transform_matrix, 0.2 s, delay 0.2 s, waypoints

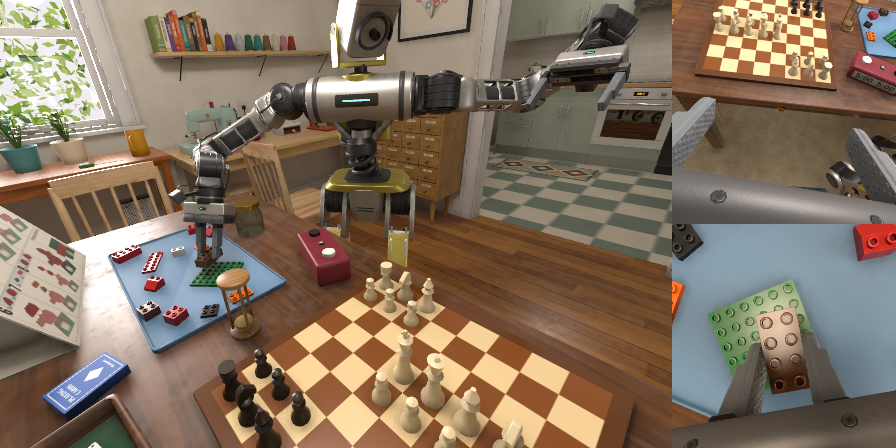R 437 -317 59, 39 -1 -92, -3 -100 0, 30. L 266 434 352, 62 -50 -61, -65 -76 -4, 110. Base. Camera 986 155 428, -87 -23 -43, -23 97 -6
right matrix: 0.920 -0.031 0.390 0.437 -0.029 -1.000 -0.009 -0.317 0.390 -0.003 -0.921 0.059; gripper: 0.030
left matrix: 0.439 -0.651 0.620 0.266 -0.424 -0.758 -0.496 0.434 0.792 -0.045 -0.609 0.352; gripper: 0.110
base: 0.000 0.000 0.000

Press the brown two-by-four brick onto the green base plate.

right matrix: 0.915 0.122 0.385 0.448 0.112 -0.993 0.048 -0.297 0.388 -0.001 -0.922 0.042; gripper: 0.001
left matrix: 0.439 -0.651 0.620 0.265 -0.424 -0.758 -0.496 0.435 0.792 -0.045 -0.609 0.352
base: -0.001 0.000 0.000
